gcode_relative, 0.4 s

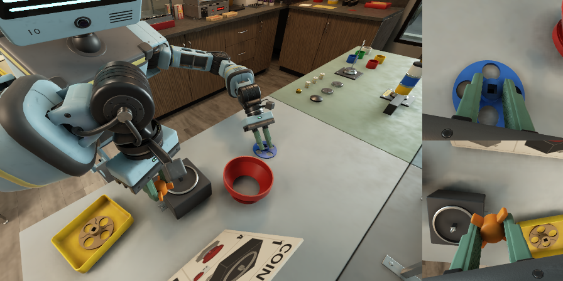R 555 -191 216, 0 0 -100, 2 -100 0, 27. L 645 225 23, 61 -44 -66, -58 -81 0, 24. Base. Camera 767 -310 550, -41 59 -69, 84 54 -3

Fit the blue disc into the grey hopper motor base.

T1 G91 G1 X0.0 Y0.0 Z0.0 A0.0 B0.0 C0.0 S0.0
T2 G91 G1 X-5.8 Y-11.5 Z32.5 A0.0 B0.0 C0.0 S0.0
